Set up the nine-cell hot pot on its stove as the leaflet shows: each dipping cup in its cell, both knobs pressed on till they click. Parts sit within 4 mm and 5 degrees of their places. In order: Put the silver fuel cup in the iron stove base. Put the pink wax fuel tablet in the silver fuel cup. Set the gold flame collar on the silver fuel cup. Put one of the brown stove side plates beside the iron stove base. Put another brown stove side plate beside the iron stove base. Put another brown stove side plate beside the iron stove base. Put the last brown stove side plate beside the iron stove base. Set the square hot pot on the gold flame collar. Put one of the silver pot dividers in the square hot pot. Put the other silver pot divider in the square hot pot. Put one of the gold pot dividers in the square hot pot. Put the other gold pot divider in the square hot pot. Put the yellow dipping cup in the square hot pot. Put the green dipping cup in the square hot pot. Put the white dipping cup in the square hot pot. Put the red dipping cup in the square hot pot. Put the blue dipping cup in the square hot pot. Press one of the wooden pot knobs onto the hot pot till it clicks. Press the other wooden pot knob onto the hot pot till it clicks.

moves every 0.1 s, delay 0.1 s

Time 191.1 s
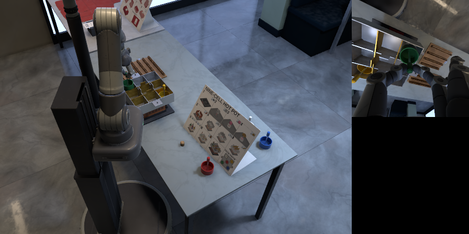C547 R425789609506599515424495564011t500481675i530607671m500514678r470608670e431656523

R500520499
R500517500
R500513500
R500507500
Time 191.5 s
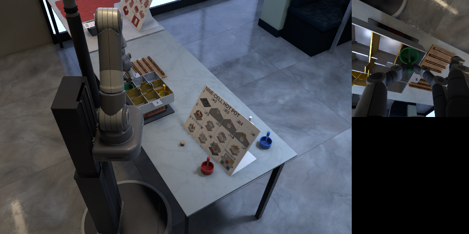C547 R425797609506599515424495565011t500481675i530607671m500514678r470608670e431658528

hold
hold
hold
Rt500504499m500493498
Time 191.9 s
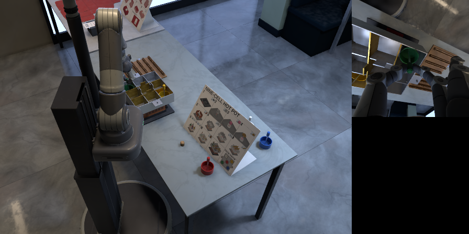C547 R425798609506599515424495564011t500481675i530607671m500514678r470608670e431659530

Rt500501500i500501500m500499500
Rt500499500m500501500
Rt500497500m500502500
Rt500496499i500501500m500503499
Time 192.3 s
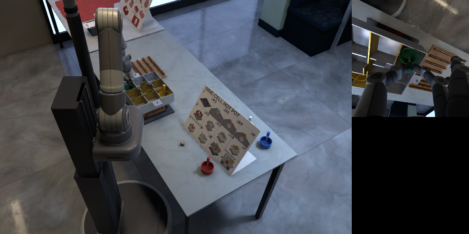C547 R425798609506599515424495564014t500479676i530607671m500516678r470608670e431659529

Rt500491500i500505497m500510500r500505497
Ri500510492m500510500r500509494
Ri500511492r500511491
Rt500498500r500510492
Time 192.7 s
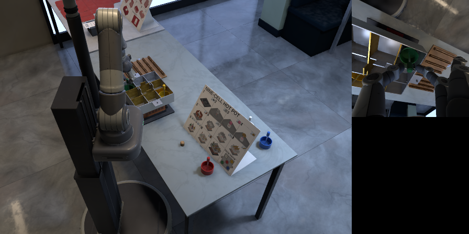C547 R425798609506599515424495564030t500472676i530612668m500525678r470614666e431659529

Rr500509493
R500494499i500505496m500501500
R500484499i500505496r500502498
R501475500i500505496r500502498
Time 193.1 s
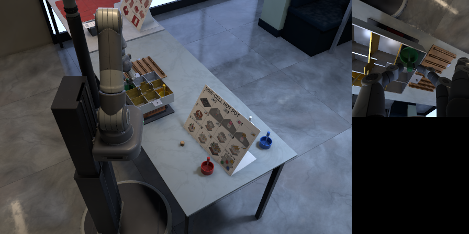C547 R425796609506599515424495564033t500471676i530619662m500527678r470622659e431659529

R503471500i500505495r500503497
R514476501
R532487503r500504496
R548496504499500501500e514501501
